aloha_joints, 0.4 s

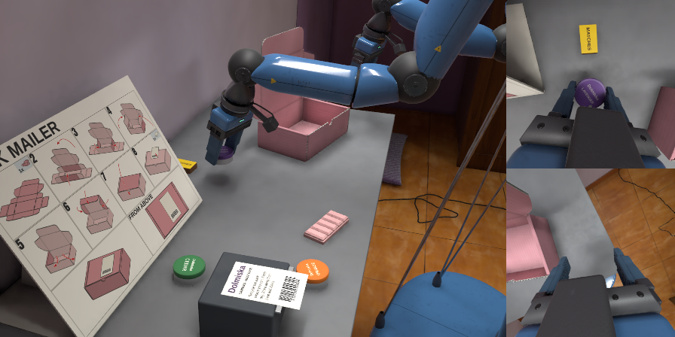R joints -16 1 110 -4 -96 15, 477 -116 122, 26 -1 -97, 0 -100 1, 84. L joints 26 14 83 8 -79 -26, 550 411 67, 32 1 -95, 0 -100 -1, 54. Torso joints 739. Base. Camera -113 1183 575, 52 -71 -47, -80 -60 1
[0.454, 0.241, 1.444, 0.140, -1.385, -0.461, 0.57, -0.286, 0.017, 1.913, -0.077, -1.681, 0.265, 0.89, 0.739, 0.000, 0.000, 0.000]

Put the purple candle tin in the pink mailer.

[0.319, 0.074, 1.777, 0.098, -1.538, -0.309, 0.47, -0.286, 0.017, 1.912, -0.078, -1.681, 0.265, 0.89, 0.739, 0.000, 0.000, 0.000]
